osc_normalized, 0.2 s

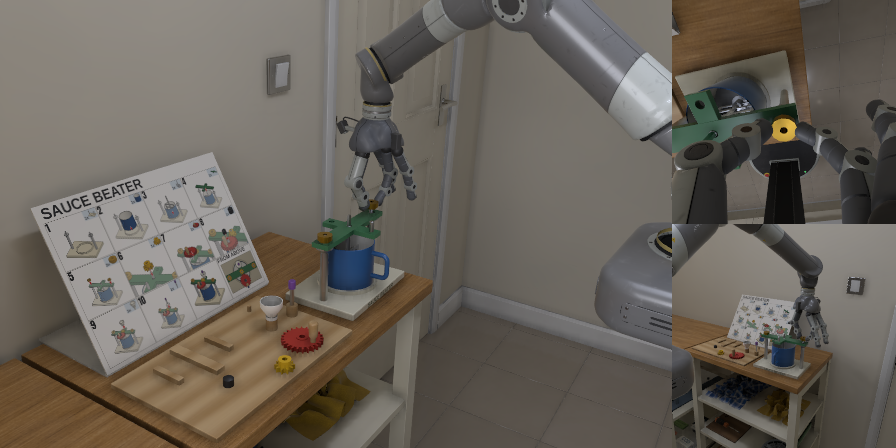R 696 -82 178, 0 0 -100, -16 -99 0, 23, tips 0 -25 176, 30 95 176, 0 22 178, -30 95 176. Camera -42 1059 669, 54 -75 -38, -80 -60 3

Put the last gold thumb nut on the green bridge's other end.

[0.001, -0.001, -0.022, 0.000, 0.000, 0.000, 0.89, 0.000, 0.000, 0.000, 0.000, 0.000, 0.000, 0.000, 0.000, 0.000, 0.000, 0.000, 0.000]
